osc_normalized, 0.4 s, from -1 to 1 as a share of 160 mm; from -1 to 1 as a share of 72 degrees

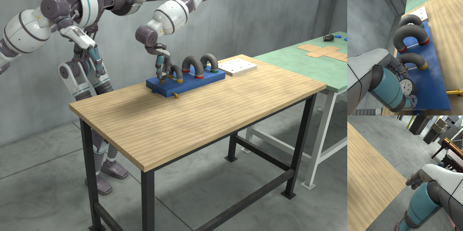R 461 -519 1130, 0 0 -100, 100 0 0, 119, tips 21 -14 152, 30 130 154, 6 130 155. L 480 -15 948, 0 -1 -100, 7 -100 1, 46, tips 29 -25 153, 34 -90 155, 8 -91 155. Base. Camera 1453 -1442 1640, -47 74 -48, 84 54 2

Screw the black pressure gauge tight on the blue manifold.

[0.000, 0.000, 0.000, 0.000, 0.000, 0.000, -1.00, 0.000, 0.000, 0.000, 0.000, 0.000, 0.000, 0.000, 0.000, 0.000, -0.015, 0.001, 0.149, 0.001, 0.001, -0.003, 0.02, -0.024, 0.039, 0.001, -0.001, -0.054, 0.001, 0.006, -0.052, 0.002, 0.000, 0.000, 0.000]
